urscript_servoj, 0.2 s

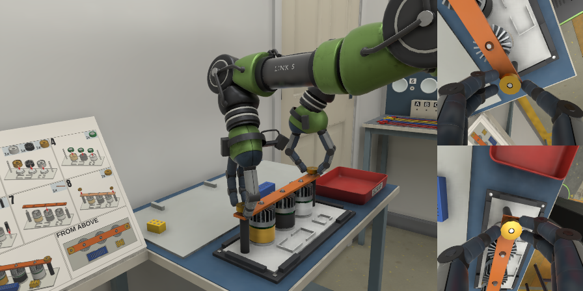R joints -29 -14 99 -8 -51 -167, 387 -71 106, -10 -3 -99, -94 -31 11, 24, tips 0 -21 144, 12 21 145, -12 21 146. L joints -7 -7 92 -17 -114 -32, 385 205 106, 8 -6 -99, -81 58 -10, 31, tips 0 25 145, 12 -24 147, -12 -23 146. Torso joints 844. Base. Camera 2 701 375, 64 -73 -24, -75 -66 -4
servoj([-0.5025, -0.2399, 1.7208, -0.1333, -0.8903, -2.9080]) # right
rq_move(205) # right
set_thumb([0.000, -0.021, 0.144]) # right
set_index([0.012, 0.021, 0.145]) # right
set_middle([-0.012, 0.021, 0.146]) # right
servoj([-0.1183, -0.1143, 1.6049, -0.2952, -1.9976, -0.5521]) # left
rq_move(192) # left
set_thumb([0.000, 0.025, 0.145]) # left
set_index([0.012, -0.024, 0.147]) # left
set_middle([-0.012, -0.023, 0.146]) # left
set_torso([0.844])
set_base([0.000, 0.000, 0.0000])

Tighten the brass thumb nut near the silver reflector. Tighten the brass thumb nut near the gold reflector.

set_thumb([0.000, -0.019, 0.144]) # right
set_index([0.012, 0.019, 0.145]) # right
set_middle([-0.012, 0.017, 0.145]) # right
rq_move(210) # left
set_thumb([0.000, 0.021, 0.145]) # left
set_index([0.012, -0.018, 0.146]) # left
set_middle([-0.012, -0.018, 0.146]) # left
